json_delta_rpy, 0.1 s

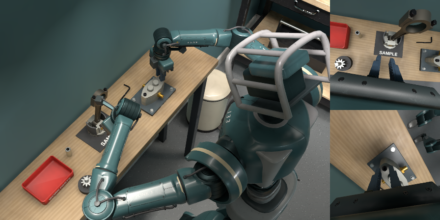R 532 -106 85, 0 0 -100, -95 31 0, 22. L 467 232 156, 47 1 -88, 1 -100 0, 22. Base. Camera -155 707 1320, 37 -46 -81, -74 -67 4

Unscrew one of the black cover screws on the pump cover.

{"right": {"position": {"x": -0.5, "y": 0.3, "z": -2.1}, "grip": 0.16}}
